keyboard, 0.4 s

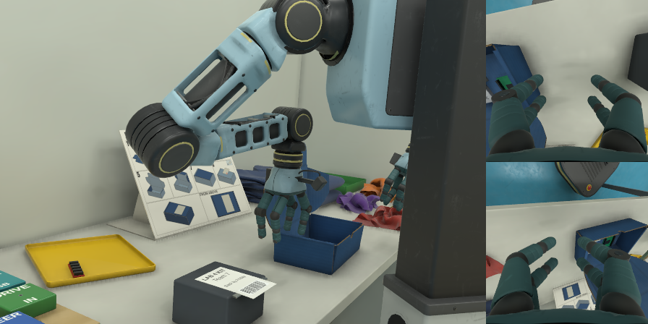R 412 269 1266, -41 90 -15, -46 -35 -82, 30, tips 19 -23 131, 19 23 131, -19 23 131, -19 -23 131. L 100 283 980, 0 100 0, -67 0 -74, 68, tips 19 42 131, 19 -42 131, -19 -42 131, -19 42 131. Base. Camera 392, 1 15 99, 100 -6 0

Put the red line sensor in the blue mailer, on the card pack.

R> a1 L> a95 f4 w10 e5
